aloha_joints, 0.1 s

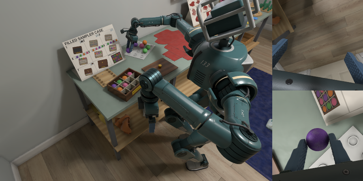R joints 96 83 -96 84 -83 73 -25, 467 -525 112, 28 11 -95, 41 -91 1, 42. L joints 124 58 -102 106 -68 102 -131, 408 274 268, 0 0 -100, 0 100 0, 110. Torso joints 265. Base. Camera 473 682 842, -2 -70 -71, -100 7 -4
[2.170, 1.012, -1.780, 1.854, -1.179, 1.772, -2.292, 1.00, 1.670, 1.443, -1.682, 1.460, -1.442, 1.274, -0.429, 0.38, 0.265, 0.000, 0.000, 0.000]

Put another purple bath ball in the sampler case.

[2.169, 1.013, -1.779, 1.854, -1.179, 1.772, -2.292, 1.00, 1.740, 1.389, -1.762, 1.583, -1.469, 1.300, -0.317, 0.34, 0.265, 0.000, 0.000, 0.000]
